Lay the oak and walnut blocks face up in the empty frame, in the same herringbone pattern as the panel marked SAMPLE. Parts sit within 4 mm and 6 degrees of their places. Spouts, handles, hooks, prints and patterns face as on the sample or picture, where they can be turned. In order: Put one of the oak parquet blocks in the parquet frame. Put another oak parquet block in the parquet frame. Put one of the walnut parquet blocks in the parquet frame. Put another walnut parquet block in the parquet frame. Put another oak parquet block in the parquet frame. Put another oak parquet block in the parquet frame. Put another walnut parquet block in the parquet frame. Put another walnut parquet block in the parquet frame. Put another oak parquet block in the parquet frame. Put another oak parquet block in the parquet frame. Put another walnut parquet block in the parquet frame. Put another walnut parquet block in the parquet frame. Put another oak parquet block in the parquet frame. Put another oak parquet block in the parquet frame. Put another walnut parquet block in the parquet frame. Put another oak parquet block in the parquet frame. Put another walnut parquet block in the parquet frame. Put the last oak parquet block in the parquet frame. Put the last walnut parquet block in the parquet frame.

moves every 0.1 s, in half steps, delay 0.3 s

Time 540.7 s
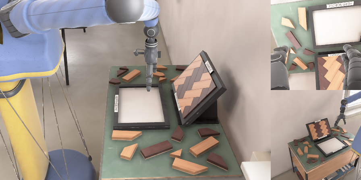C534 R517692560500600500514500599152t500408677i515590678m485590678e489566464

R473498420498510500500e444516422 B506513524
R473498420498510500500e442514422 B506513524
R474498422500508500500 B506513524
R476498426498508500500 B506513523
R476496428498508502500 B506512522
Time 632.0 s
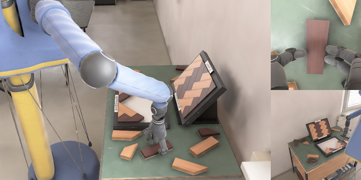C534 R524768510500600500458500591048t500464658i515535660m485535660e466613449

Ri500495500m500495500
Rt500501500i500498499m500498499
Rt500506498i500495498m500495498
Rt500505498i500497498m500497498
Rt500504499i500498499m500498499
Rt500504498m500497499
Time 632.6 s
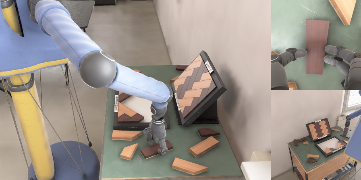C534 R524768510500600500458500591045t500465659i515533660m485533660e466613449

Ri500497499
Rt500505498i500496499m500496499
hold
R498496500t500506498i500495499m500495499
R498484500t500507497
R498466502
R498440502t500508496i500494498m500494498
R496424506500498500500
R488430525500496500500t500509496i500493497m500493497
R482446554500496500500
R471470585498494502500t500510496i500492497m500492497e536502519
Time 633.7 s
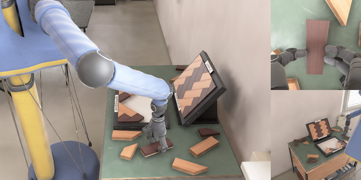C534 R524758510500600500457500591045t500465659i515533660m485533660e461610446

R463488609498490502500e559506533
R460498624500488500500e568512543
R458502626500486500500t500511495i500491497m500491497e574520552
R456502626500486500500e579520558
R456502626500486502500e584522565
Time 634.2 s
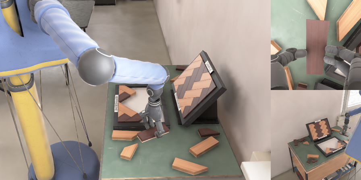C534 R518751530500600500452500588045t500465659i515533660m485533660e471611452

R454502624500486502500e584524573
R456502626502484500500e581528580
R458502626502484500500e582528590
R456502626500486502500e585530603
R456502626500486502500e581530612
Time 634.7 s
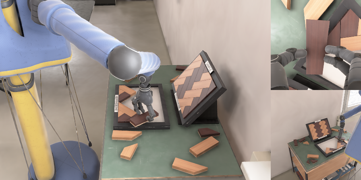C534 R507753563500600499441501581045t500465659i515533660m485533660e494617472

R456502624502486500500e572530615
R459502618502488500500
R463502607500492500500
R467502589500494500500
R474500570
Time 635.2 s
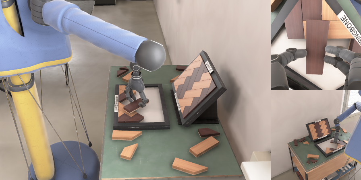C534 R496754596500600500431500572045t500465659i515533660m485533660e516625503

R482498548502496500500e516508547
R488498529
R493496513
hold
hold
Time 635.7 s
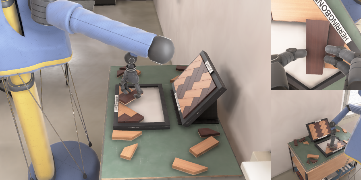C534 R490755615500600500428500569045t500465659i515533660m485533660e524630521

hold
R498498502
hold
R498500502
hold
R498498500
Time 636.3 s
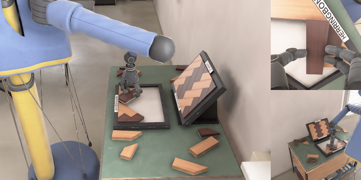C534 R490755616500600501428500569045t500465659i515533660m485533660e524630522

hold
R498496500498500500500
hold
R498502502
R498506500
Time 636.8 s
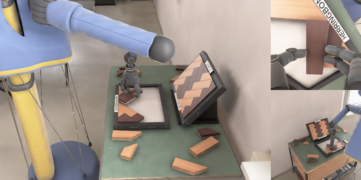C534 R490755616500600500427500569045t500465659i515533660m485533660e524630522

R498508500
R498508500
R496510500
R496510500
R494508500
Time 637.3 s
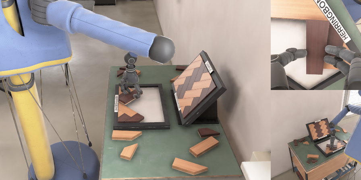C534 R490758616500600500428500569045t500465659i515533660m485533660e524631522

R494506500
R494508500
R496508502
R496508502
R496508502
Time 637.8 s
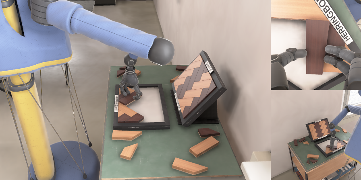C534 R489761615500600500427500569045t500465659i515533660m485533660e523634523

R498506500
R498496500
hold
hold
hold
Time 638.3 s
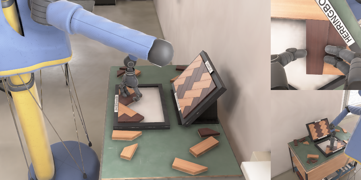C534 R489762615500600500427500569045t500465659i515533660m485533660e523635523

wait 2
Ri500492497
Rt500505498i500496499m500496499
Rt500500501i500501500m500501500
R498490500t500499501
R498476500
R505462494t500500499i500502500m500502500
R518454480i500501500m500501500
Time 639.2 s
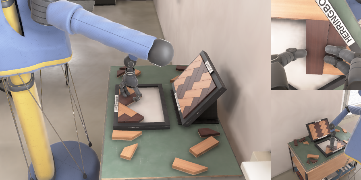C534 R489762615500600500427500569045t500465659i515533660m485533660e523635523

R541460457t500500499
R565476433e466464408
R583492415t500499500e457462395
R591500406e452468400
R593500406e448476404
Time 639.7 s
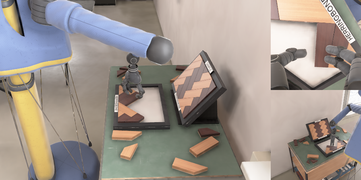C534 R498753607500600500427500569047t500465659i515534660m485534660e519627510

R593500408500502498500e449480416
R593502406500504498500e452480426
R593502404500506498500e457482439
R593502404500506498500e462480447
R593500406500508498500
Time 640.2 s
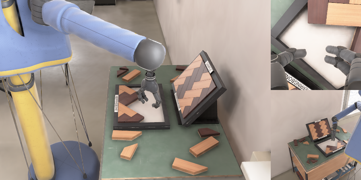C534 R523754581500600500428500570047t500464659i515534660m485534660e507619487

R593500406500510498500
R591500406500510498500
R593500406498510498500
R593500406498510498500e493496493
R593500406500510498500e500492498
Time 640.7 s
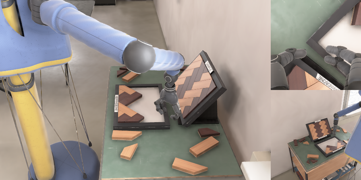C534 R548755556500600501434499575047t500464659i515534660m485534660e498616476

R593500406500510498500
R589500408498508498500
R585500415498508498500
R572500426498506498500
R557500439498504498500
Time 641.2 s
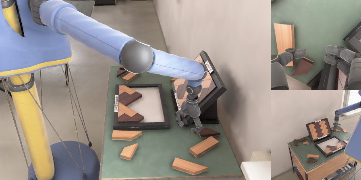C534 R575757528499600501441499581047t500464659i515534660m485534660e498615475

R539498459
R524498476500502498500e511504515
R511496489e509502511
Re505502508
R498496500498500498500
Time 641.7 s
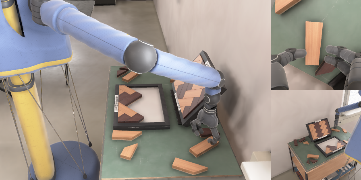C534 R587757515499600501443499582047t500464659i515534660m485534660e501616478

hold
hold
R496502502
R496508502
R498520500
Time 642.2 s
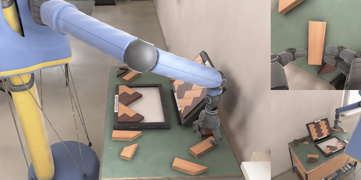C534 R588757514500600500444500583047t500464659i515534660m485534660e501616479

R498532500
R496538500
R496532500
R496522500
R496512500
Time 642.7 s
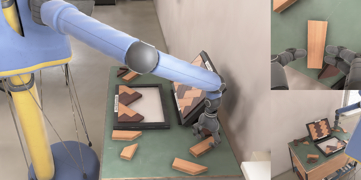C534 R588765514500600500444500583047t500464659i515534660m485534660e502619481

R498504502
hold
hold
Rt500504500i500495500m500495500
hold
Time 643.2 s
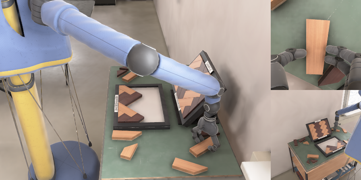C534 R588768514500600500444500583046t500465659i515534660m485534660e503621482

Rt500504500i500495500m500495500
Rt500502499i500498499m500498499
hold
Rt500503498m500498498
Rt500504498i500497499m500497499
Ri500496499m500496499
hold
Rt500505498i500495499m500495499
hold
R496496500t500507497i500495498m500495498
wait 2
R498492500t500508497i500494498m500494498
R498480500
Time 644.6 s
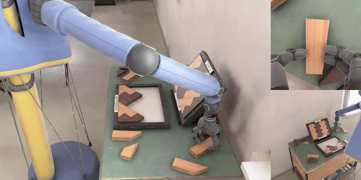C534 R588768514500600500444500583045t500465659i515532660m485532660e502621482

R496464502t500509496i500493497m500493497
R496440502500498500500
R492424503500494500500t500510496i500492497m500492497e493466487
R470428504500486500500
R442444507500478500500t500511495i500491497m500491497
R411468511500468500500
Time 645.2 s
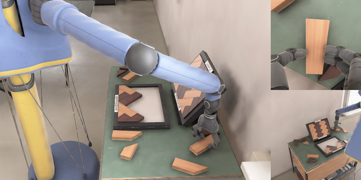C534 R587758514500600500442500581045t500465659i515532660m485532660e500616478

R387486515500460502500
R375498520500452502500
R376502528500448502500
R381504544500444500500e461494467
R388504557500440500500e478494482
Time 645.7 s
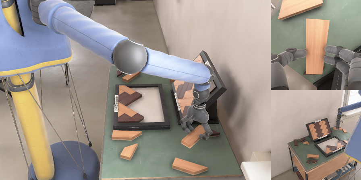C534 R567751517501600500423501563045t500465659i515532660m485532660e486611464

R398502573500440502500
R408502584500438502500
R417502593500438502500
R424502599500440502500
R428502604500440502500e547506540
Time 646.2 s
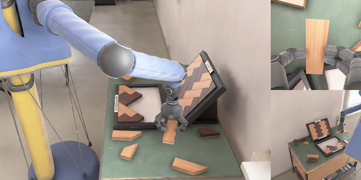C534 R536752534501600499400501509045t500465659i515532660m485532660e481610459

R429502608500440502500
R431502608500444502500
R428504606500448502500
R432502602502456500500e558514566
R435500594502462500500
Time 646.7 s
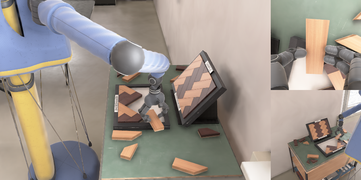C534 R519753558501600499408500460045t500465659i515532660m485532660e494613471

R446498579500470500500
R457500564500480502500
R471500542500488502500
R482498526500494500500
R491496513
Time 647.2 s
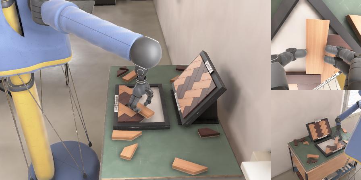C534 R502755583500600500429500430045t500465659i515532660m485532660e509617489

hold
hold
hold
R496502502
R494506502
R496508502
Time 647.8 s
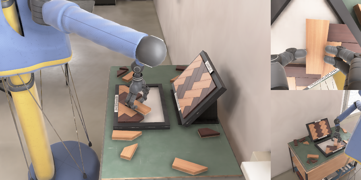C534 R500755587500600500431500428045t500465659i515532660m485532660e511618493

R498508502
R498508500
R496508500
R496508502
R496508502
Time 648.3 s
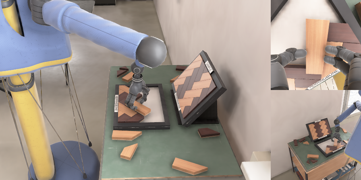C534 R500758587500600500431500428045t500465659i515532660m485532660e511620493

R496508500e500498496
R494506500e498502496
R496506502e498504496
R496508502
R498508502
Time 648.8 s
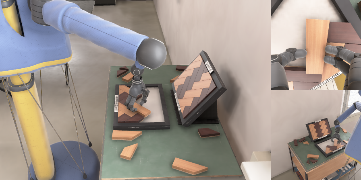C534 R500760587500600500431500428045t500465659i515532660m485532660e512621494

R496506500
hold
R498496500
hold
hold
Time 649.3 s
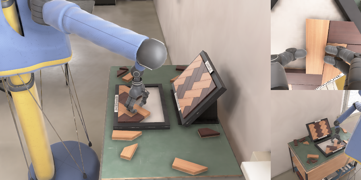C534 R500763587500600500431500428045t500464659i515532660m485532660e512622495

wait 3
R496498500t500508497i500495499m500495499
Rt500501500i500499500m500499500
R498492500t500499500i500501500m500501500
R498478500
R496464494500498500500t500499502
R490456479500490500500t500496508i500510512m500510512
R484460453500482500500t500486517i500513516m500513516
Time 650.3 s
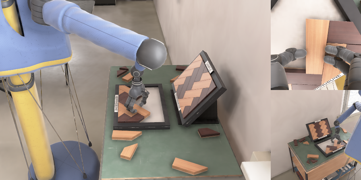C534 R500762587500600500431500428045t500464659i515532660m485532660e511622494

R475474416500470500500t500483515i500520516m500520516
R469490390500460500500e408480385
R464500379500452500500t500493503m500508503e394478380
R464504377500448500500t500497500e384478387
R464504381500450500500t500500499
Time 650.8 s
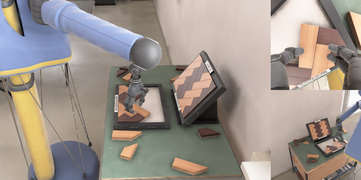C534 R496753573500600500444500417078t500449675i515550677m485550677e498616476

R467504388500456500500t500499499
R470502404498466500500t500499500
R478500426498476498500
R486500451500486498500
R492500473500494500500
